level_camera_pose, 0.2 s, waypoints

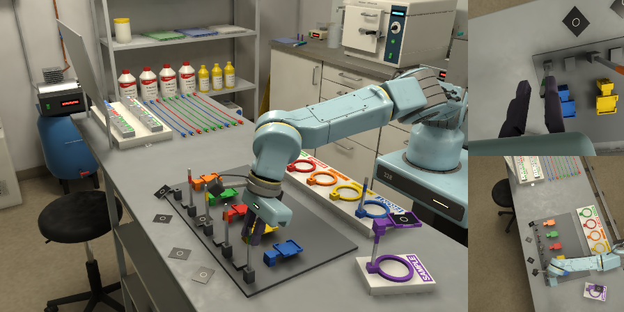R 23 482 652, -27 95 -15, -50 -1 86, 20. Base. Camera 612, 0 44 90, 100 1 0
R506620413473595485450499586020 B500500500

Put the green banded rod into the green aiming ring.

R506620413473595485450499586000
